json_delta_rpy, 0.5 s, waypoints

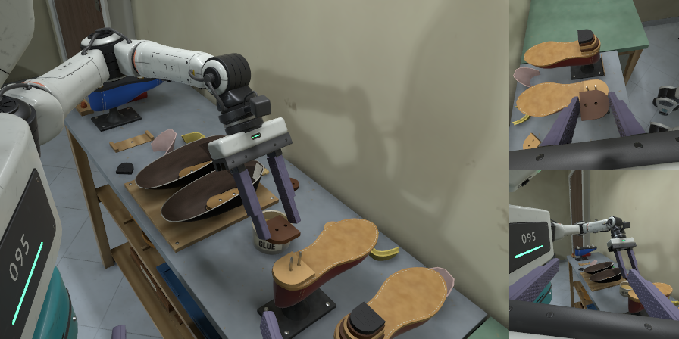R 315 -71 1153, -12 99 -7, 99 11 -13, 128. L 446 207 1013, 30 -51 -81, -86 -51 0, 54. Camera 327 -296 1522, 12 78 -61, 99 -12 4

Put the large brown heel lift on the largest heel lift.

{"right": {"position": {"x": 0.2, "y": 0.1, "z": 0.0}}, "left": {"position": {"x": 0.7, "y": -5.3, "z": -1.9}, "rotation": {"roll": -0.3, "pitch": 0.2, "yaw": -0.2}, "grip": 0.34}}
